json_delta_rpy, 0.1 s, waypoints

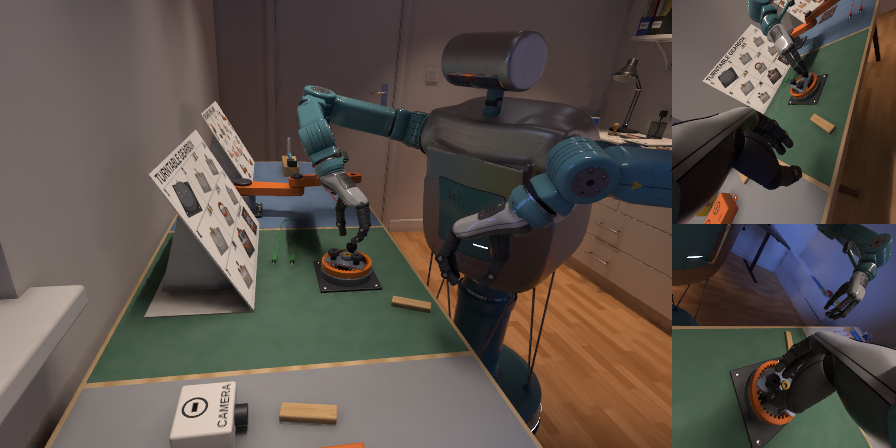R 501 -62 87, 0 0 -100, -13 99 0, 28, tips 15 26 124, 23 68 126, 7 68 125. L 502 251 133, 0 0 -100, -50 87 0, 29, tips 15 -25 124, 24 -69 125, 6 -68 125. Base. Camera 996 563 440, -54 -75 -38, -82 57 5

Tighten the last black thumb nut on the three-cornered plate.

{"right": {"position": {"x": -0.7, "y": -20.1, "z": 12.9}, "rotation": {"roll": 0.0, "pitch": 0.0, "yaw": -4.4}, "thumb": {"thumb_x": -0.4, "thumb_y": -0.8, "thumb_z": 0.8}, "index": {"index_x": -0.1, "index_y": -0.2, "index_z": -1.0}, "middle": {"middle_x": 0.0, "middle_y": 0.1, "middle_z": 0.0}}, "left": {"position": {"x": -0.2, "y": -0.7, "z": 0.5}, "rotation": {"roll": 0.1, "pitch": 0.0, "yaw": -0.2}, "grip": 0.31, "thumb": {"thumb_x": 0.0, "thumb_y": 0.4, "thumb_z": 0.2}, "index": {"index_x": 0.0, "index_y": 0.8, "index_z": 0.0}, "middle": {"middle_x": 0.0, "middle_y": 0.4, "middle_z": -0.2}}, "base": {"forward": 0.2, "left": 0.4, "turn_left": 0.0}}
